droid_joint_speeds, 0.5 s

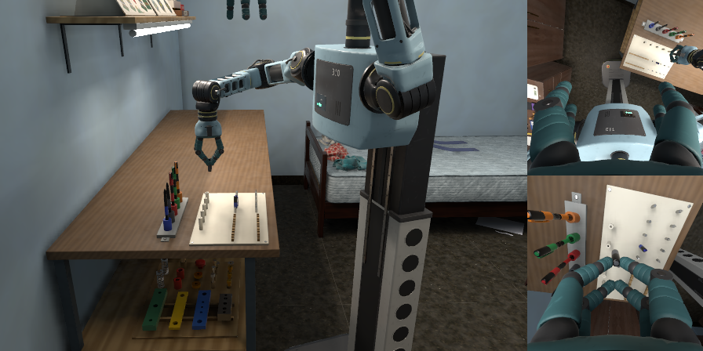R joints 29 79 -39 124 -103 87 48, 375 -328 176, 0 0 -100, -99 13 0, 6, tips 19 -10 131, 19 13 131, -19 6 130, -19 -6 130. L joints 162 6 -120 67 -19 107 -37, 348 16 620, 0 0 -100, 0 -100 0, 112, tips 19 66 131, 19 -66 131, -19 -66 131, -19 66 131. Torso joints 787. Base. Camera 634 983 614, -30 -89 -35, -95 32 0

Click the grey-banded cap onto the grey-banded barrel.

[0.78, -0.89, -0.41, -1.01, -0.27, 0.29, 0.93, 1.00, 0.000, 0.000, 0.000, 0.000, 0.000, 0.000, 0.000, 0.000, 0.000, 0.000, 0.000, 0.000, 0.00, 0.00, 0.00, 0.00, 0.00, 0.00, 0.00, 0.00, 0.000, 0.000, 0.000, 0.000, 0.000, 0.000, 0.000, 0.000, 0.000, 0.000, 0.000, 0.000, 0.000, 0.000, 0.000, 0.000]
